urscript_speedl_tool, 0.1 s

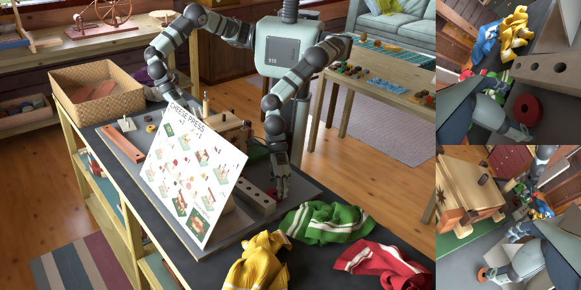R -140 658 1173, 0 100 0, 75 0 -67, 60, tips 12 3 104, 20 76 105, 5 76 106, -8 34 55. L 188 756 899, 0 100 0, -20 0 98, 77, tips 12 5 105, 20 -84 105, 5 -84 105, -8 -34 56. Base. Camera 1633, 0 55 84, 100 0 0

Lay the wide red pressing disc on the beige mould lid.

speedl(in_tool([0.000, 0.000, 0.000, 0.00, 0.00, 0.00]), a=5) # right
rq_move(62) # right
set_thumb([0.000, 0.000, 0.000]) # right
set_index([0.000, 0.000, 0.000]) # right
set_middle([0.000, 0.000, 0.000]) # right
set_ring([0.000, 0.000, 0.000]) # right
speedl(in_tool([0.019, -0.008, 0.069, 0.00, 0.00, 0.00]), a=5) # left
rq_move(24) # left
set_thumb([0.001, -0.030, 0.005]) # left
set_index([0.001, 0.028, 0.000]) # left
set_middle([0.000, 0.026, 0.004]) # left
set_ring([0.000, 0.000, 0.000]) # left
set_base([0.000, 0.000, 0.00])
